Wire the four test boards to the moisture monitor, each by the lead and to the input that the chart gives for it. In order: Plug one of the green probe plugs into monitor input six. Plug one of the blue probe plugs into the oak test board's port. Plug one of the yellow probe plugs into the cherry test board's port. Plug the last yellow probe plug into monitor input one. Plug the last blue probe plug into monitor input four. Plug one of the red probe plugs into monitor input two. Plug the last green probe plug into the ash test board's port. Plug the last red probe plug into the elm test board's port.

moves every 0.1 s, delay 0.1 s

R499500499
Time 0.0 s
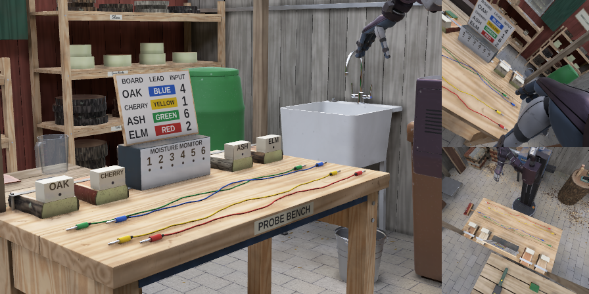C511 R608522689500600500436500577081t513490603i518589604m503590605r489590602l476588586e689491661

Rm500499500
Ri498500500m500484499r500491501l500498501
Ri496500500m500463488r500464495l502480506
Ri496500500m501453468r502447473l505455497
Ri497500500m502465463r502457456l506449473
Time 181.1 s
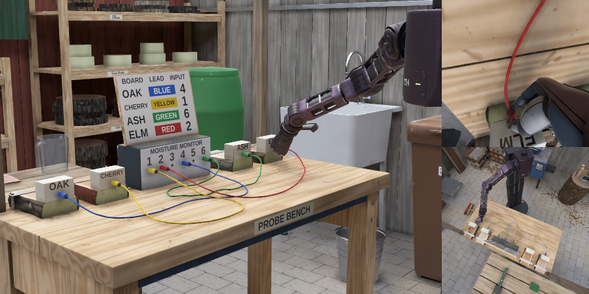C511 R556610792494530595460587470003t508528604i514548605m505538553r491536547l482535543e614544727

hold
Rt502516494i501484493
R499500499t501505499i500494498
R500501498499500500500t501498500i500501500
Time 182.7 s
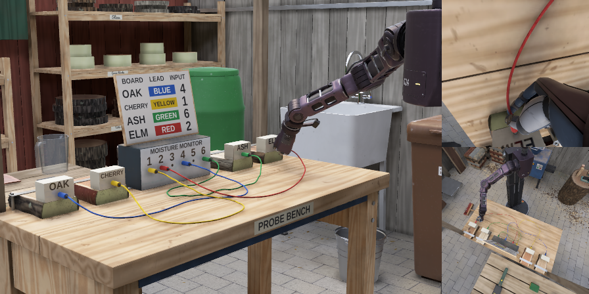C511 R559610789497538593466587463000t513532604i516544605m505536560r492534553l482533548e615540729

R494499504498497497500t500509497i499490496r499500498
R493498505497497496500t501511496i500488495m500500497r500500498l500500498
R492498506497497496500t501514495i502485493r500500498l500500498
R491499506497497497500t501516494i503484492m500500497r500500498
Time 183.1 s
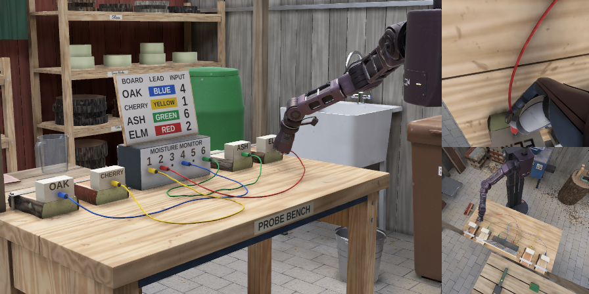C511 R558610790496542591471587459000t514532603i514543605m505536556r492534550l482533546e613540728

R491498505t500516493i503483491r500501498l500501498
R490497504m500501498r500501498
R489497504500499500500
R487497505r500501499l500501499
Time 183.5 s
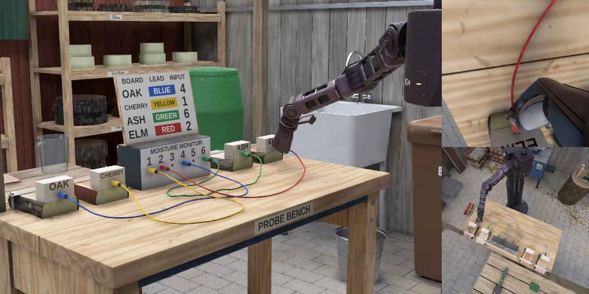C511 R557611792496544590474586456000t518536602i515540603m505537553r492535548l482534543e609542727

R486497507t497514494
R486496507
R488495503
hold
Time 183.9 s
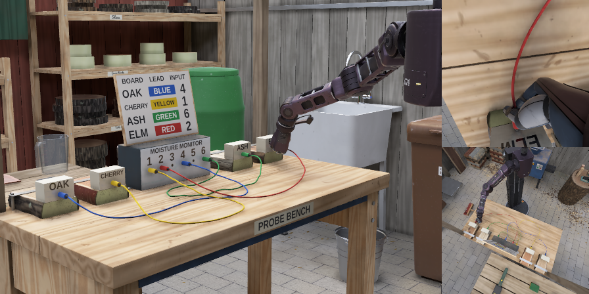C511 R555611794496545589475586456000t524541601i515541604m505537553r492536547l482535543e605544726

Rt491508496
hold
hold
R496498499t491505498i502487494l500500501
R500500498t490496501i500498498m500499504r500499503l501499503
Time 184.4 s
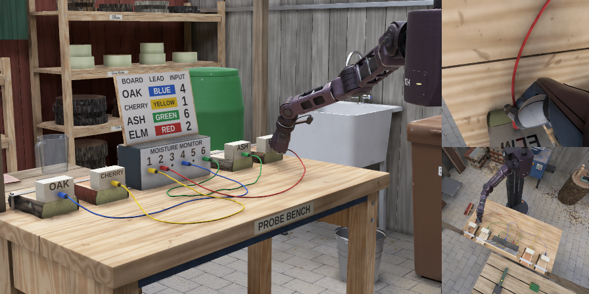C511 R555611794496544589475586456000t525542600i515541604m505537553r492536547l482535543e605544725

R501501498502501502500t488485504i498511501m500500505r500498507l501498506
R500500498503503503500t491483504i498515502m500499508r500499505l500499504
R501497494504503504500t490483504i498514502m500500506
R503496489504503504500t493495501i500499501r500500503l500500502
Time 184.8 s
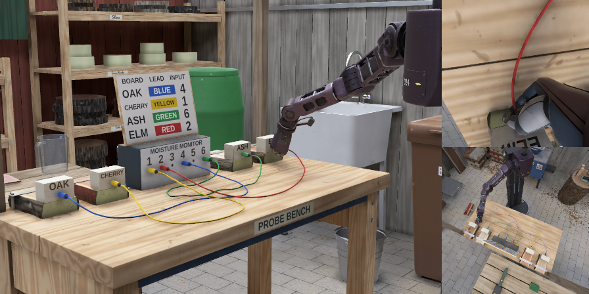C511 R556611793496542591471587459004t516527604i513551605m506536560r492534553l482533548e607544726

R507496485503502503500t497500500i500497500
R507496486503502503500i500495500
R504497490i500495500
hold
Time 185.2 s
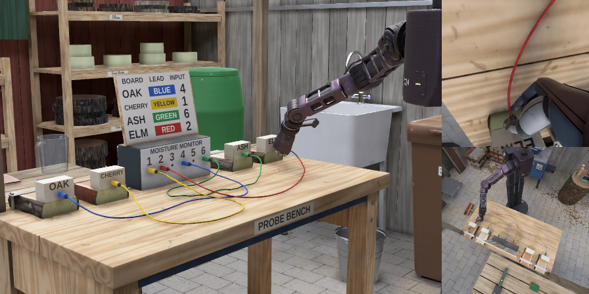C511 R558610789497538593467587464005t512525604i513549605m506537562r492534556l482533550e614540729

Ri501495500
Rt501501500
R497499501499499499500t501507498i501493497m500500499r500500499
R495499503498499498500t501515496i502486494m500500497r500500497l500500498
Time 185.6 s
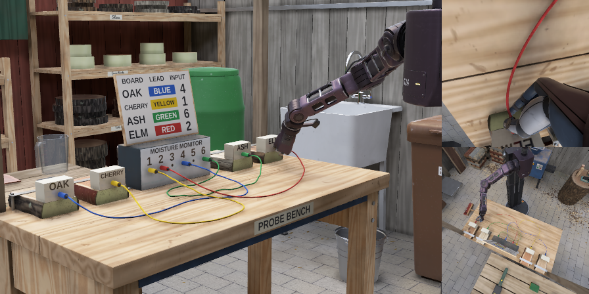C511 R558610788497538593467587463001t513527604i514544605m506537562r492534556l482533550e615539729

R494499504497498497500t502520493i504481490
R494498504497497496500t501516494i503483492m500500497
R492498506497496496500t501517493i503482491m500500497r500500498l501500498
R491499507497497497500i504482491r500500498
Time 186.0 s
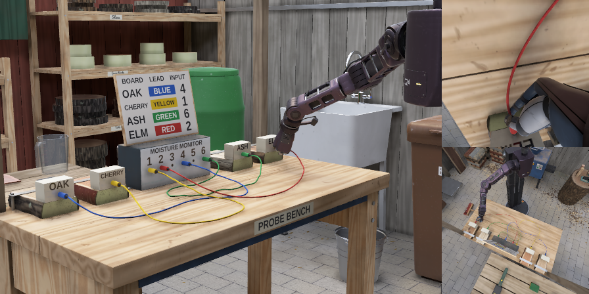C511 R558610789496542591472587459000t515531603i515543605m506537558r492534553l482533547e612540728

R491499507498498498500i503481491m500500497r500500498l501501498
R492499506r500500498l500500498
R492499506
R491499506t500516494i504480490m500500498r499500498l500500498
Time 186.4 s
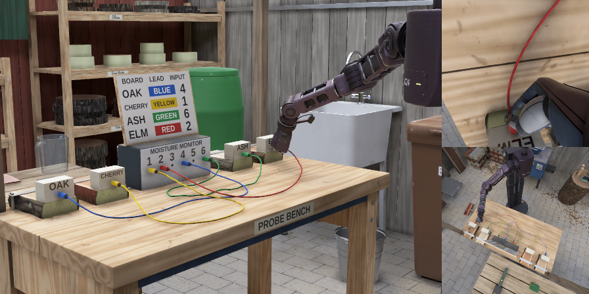C511 R556610791496544590474586456000t515532603i514544605m506537555r492534550l482534545e609541727

R491499507
R490500508
Rm500501499r500501499l500501499
hold
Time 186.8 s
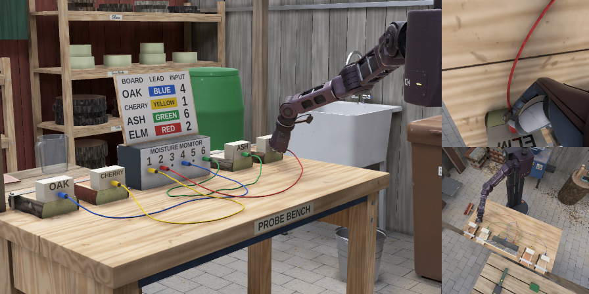C511 R555610792496545589475586456000t518532603i515542605m506537554r491534549l482534544e606543726

hold
R495497502503500503500
R498497499504502504500r500501499
R501497496505502505500
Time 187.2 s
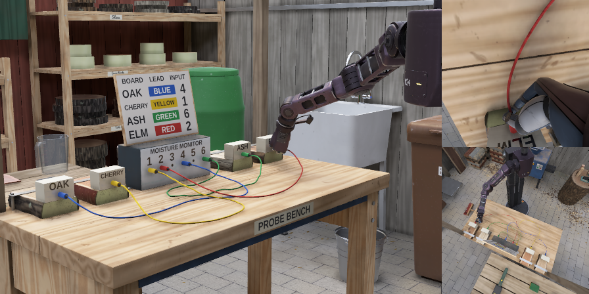C511 R555610792496543590473586458000t518531603i515542605m506538553r492535548l482535543e606543726

R503497493504503504500
hold
R500498493
R499497494501500501500
